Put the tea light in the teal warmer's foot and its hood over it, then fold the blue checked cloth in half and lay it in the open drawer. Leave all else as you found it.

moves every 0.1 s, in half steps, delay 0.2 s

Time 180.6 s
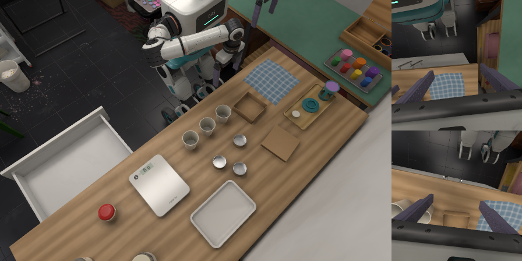C563 R540727435500600500571500571128e468671417 L587707506500600500571500571128e605652578

hold
B505500496
B518500488
B533499479
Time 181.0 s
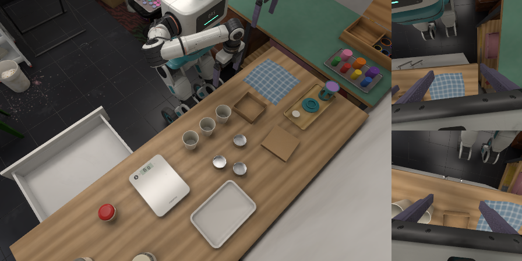C563 R540727435500600500571500570128e468671417 L587707506500600500571500570128e605652578

B540499475
B536499477
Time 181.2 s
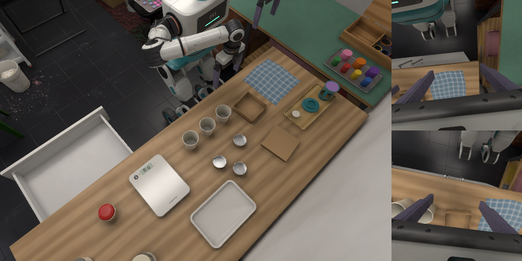C563 R541727429500600500573500568128e469671413 L591706499500600500573500568128e611652570

B522500486
hold
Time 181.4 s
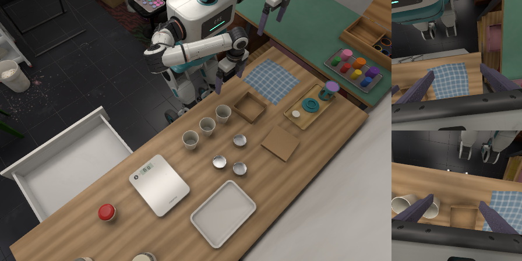C563 R544727419500600500576500565128e470671408 L596707487500600500576500565128e618652559

hold
hold
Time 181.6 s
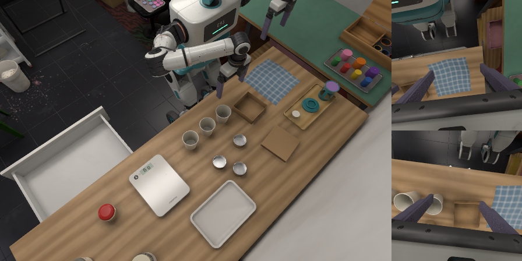C563 R544727418500600500576500565128e471671407 L597707486500600500576500565128e620652556

hold
hold
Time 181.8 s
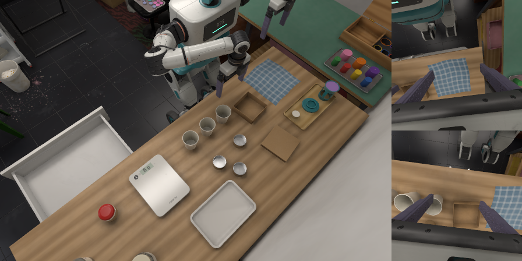C563 R543727420500600500576500565128e470671407 L596707487500600500576500565128e619652557

hold
hold
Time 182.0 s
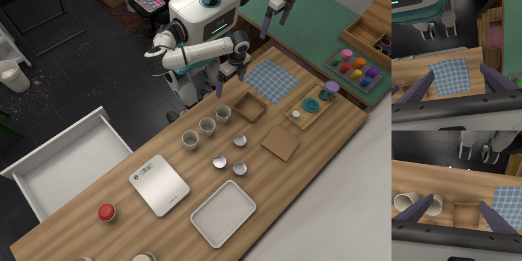C563 R543727419500600500576500565128e470671407 L596707487500600500576500565128e619652557

L508508471497500497493
L518514440495500494484
L523520419492500494500e494496446
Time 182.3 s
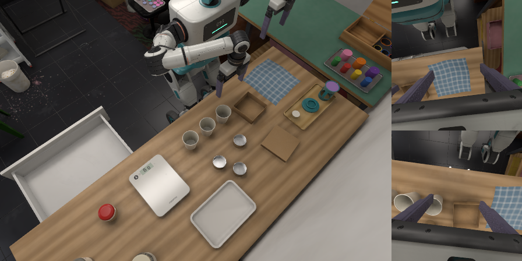C563 R543727419500600500576500565128e470671407 L596707486500600500576500565128e619652556

L527522408490498493474e491496440
L528522404490498493500e490500433
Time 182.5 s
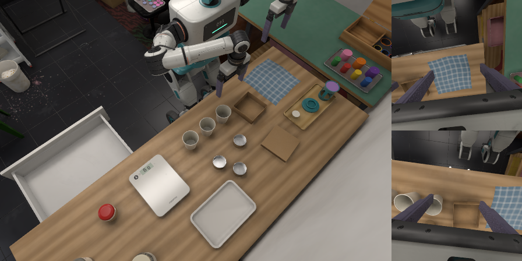C563 R544727419500600500576500565128e470671407 L599709476503600497576500565118e619652550

L530524402490500493491e490504433
L530524402489500491500e489508434
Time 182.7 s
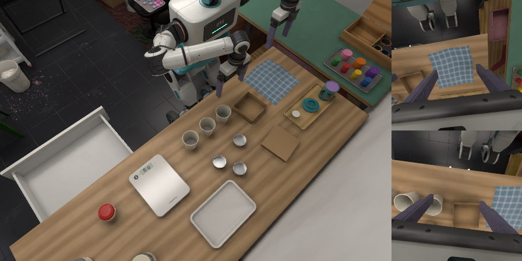C563 R544727419500600500576500565128e470671407 L601711468505600494576500565102e618651542

L530522402488498490490e486512434
L528522401489498491500e484516433
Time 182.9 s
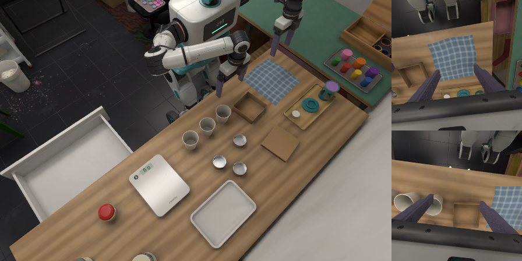C563 R544727419500600500576500565128e470671407 L605714457508599491576500565093e616652534

L528524401489500491490e483520431
L530524402489500491500e480522434
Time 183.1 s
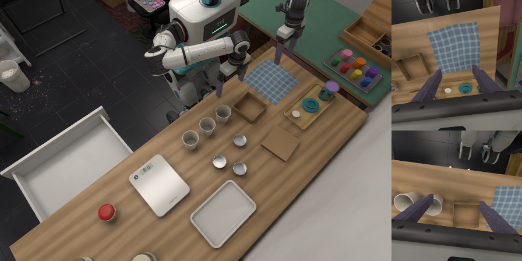C563 R543727419500600500576500565128e470671407 L609717444512598487575500566083e615654527

L530522402489500491491
L530524402489500491500
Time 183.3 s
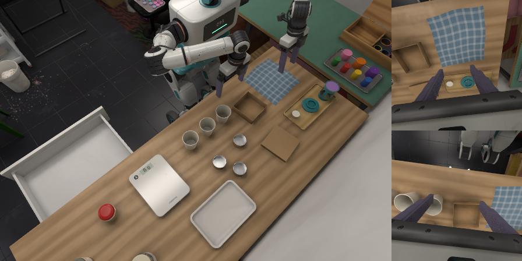C563 R544727419500600500576500565128e470671407 L611719436514598485575500566073e612657519

L530528405488498490492
L529538413489498491500
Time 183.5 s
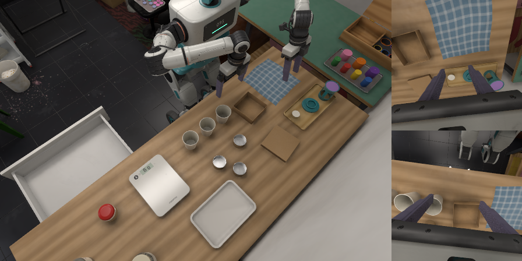C563 R543727419500600500576500565128e470671407 L615722423518596481575499566064e610661511

L529548425490500493500
L527560440493500495500
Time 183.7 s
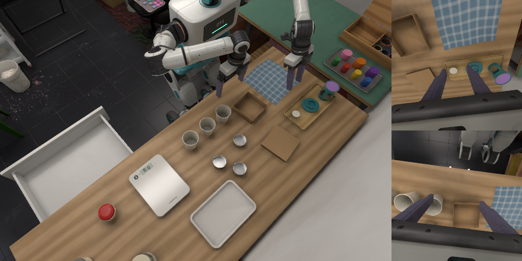C563 R543727419500600500576500565128e470671407 L618726413521595477574499567056e607666504

L522564456
L518558470
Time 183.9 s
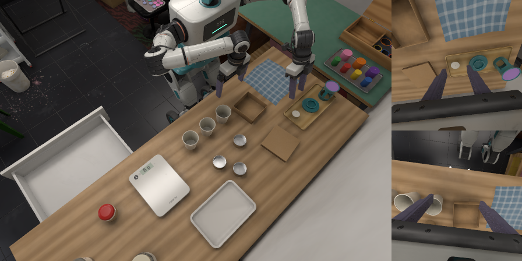C563 R544727419500600500576500565128e470671407 L620731408522594476574499567056e606671498

L514548482
L507526493
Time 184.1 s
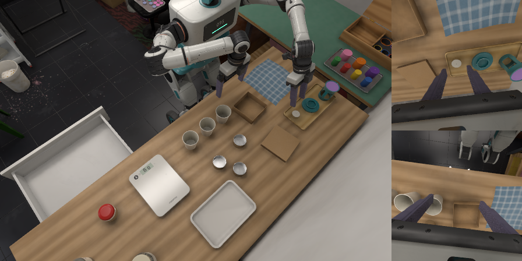C563 R544727419500600500576500565128e470671407 L622738404523594475574500567056e605676495

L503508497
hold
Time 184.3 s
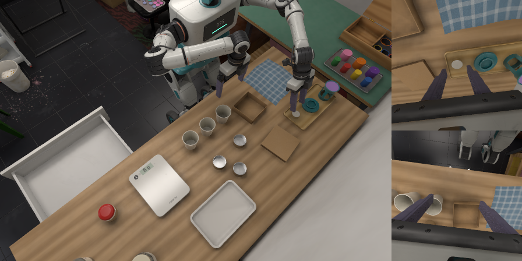C563 R544727419500600500576500565128e470671407 L623743402523594475574500567056e605678494

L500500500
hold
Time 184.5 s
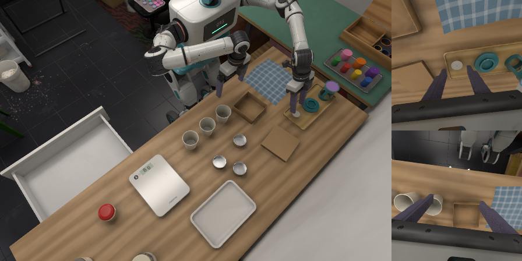C563 R544727419500600500576500565128e470671407 L624743402523594475574500567056e605678494

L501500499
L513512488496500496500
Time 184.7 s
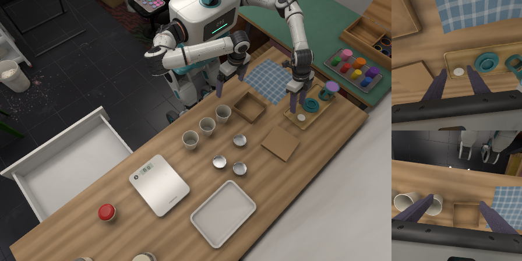C563 R544727419500600500576500565128e470671407 L624743402523594475574500567056e605678494

L527524476493500493497
L532532470492500494500
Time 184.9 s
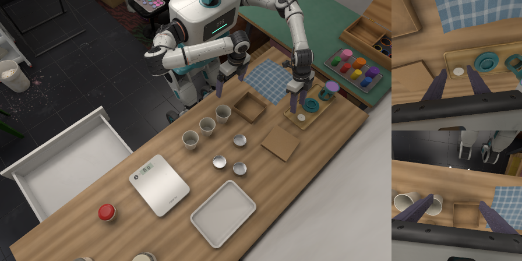C563 R543727419500600500576500565128e470671407 L625744401524593473574500567056e605679494

L531534472492500494500
L522532477495500494500
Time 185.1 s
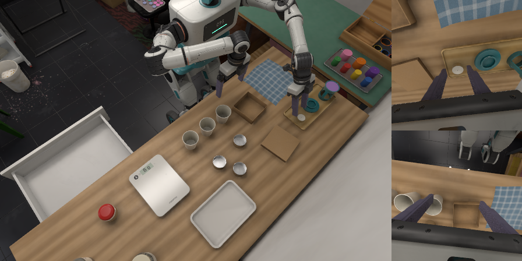C563 R544727419500600500576500565128e470671407 L629748397526592470574500567056e605682492

L513528485
L506516495
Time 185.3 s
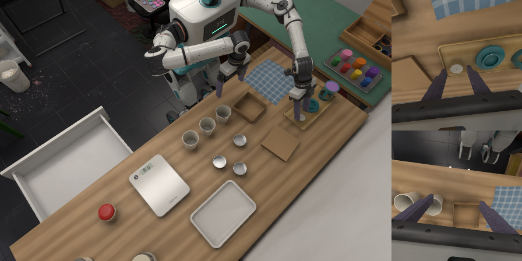C563 R544727419500600500576500565128e470671407 L631752395528591469574500567053e605686491

L501504499
hold
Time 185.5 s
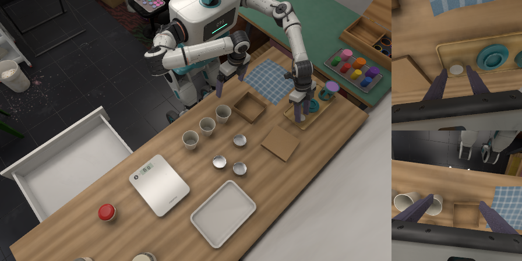C563 R544727419500600500576500565128e470671407 L632753394528591469574500567053e604687490

hold
hold
hold
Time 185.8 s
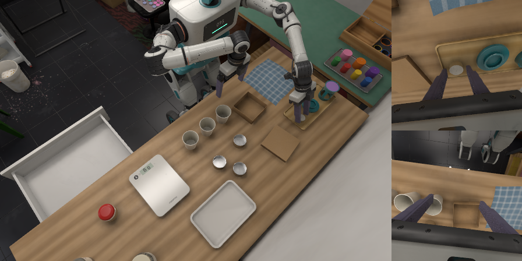C563 R544727419500600500576500565128e470671407 L632753394528591469574500567053e604687490

L500500500500500500480
hold
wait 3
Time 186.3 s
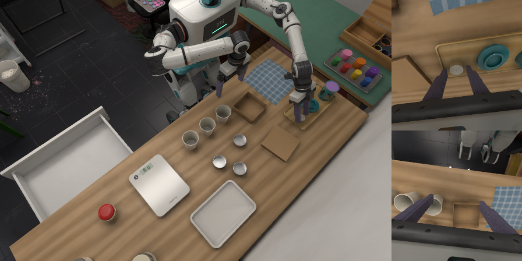C563 R544727419500600500576500565128e470671407 L632753394528591469574500567037e604687490

hold
hold
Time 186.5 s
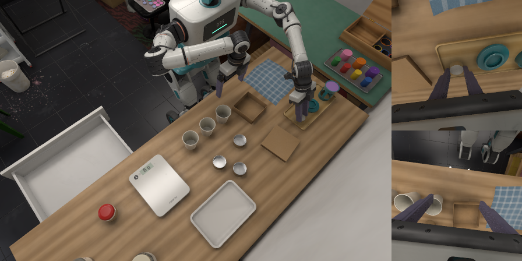C563 R544727419500600500576500565128e470671407 L632753394529591469574500567037e604687490

hold
L503472503
L511448512
L531454537e530456538
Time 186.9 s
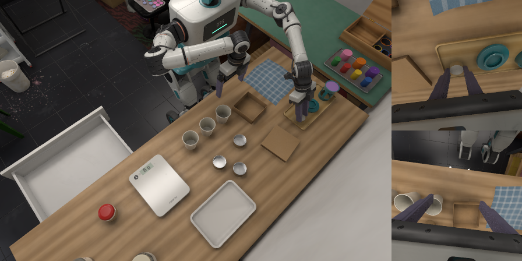C563 R544727419500600500576500565128e470671407 L632749395529591469574500567037e604686490

L550478560e551452562
L562490571
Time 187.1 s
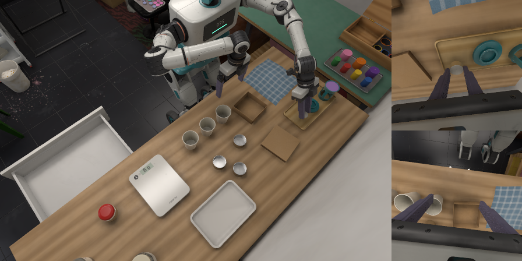C563 R543727419500600500576500565128e470671407 L636745400529590469574499567037e607682494

L558498566
L543508550
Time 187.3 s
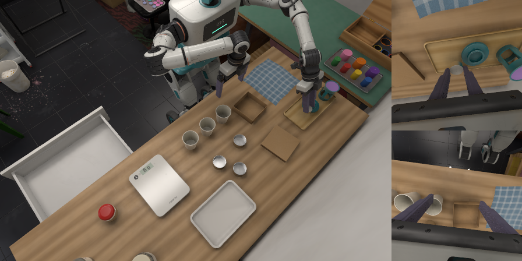C563 R544727419500600500576500565128e470671407 L642744406529590468574500567037e614677501

L527516532
L511512515
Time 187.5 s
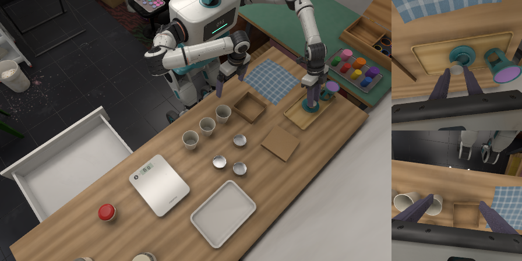C563 R544727419500600500576500565128e470671407 L647745412528591468574500567037e618676507

L503504503
hold
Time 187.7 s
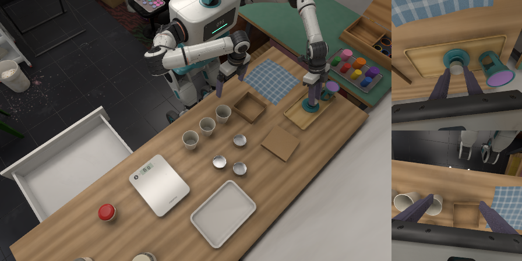C563 R544727419500600500576500565128e470671407 L648746413528591469574500567037e620676509

hold
hold
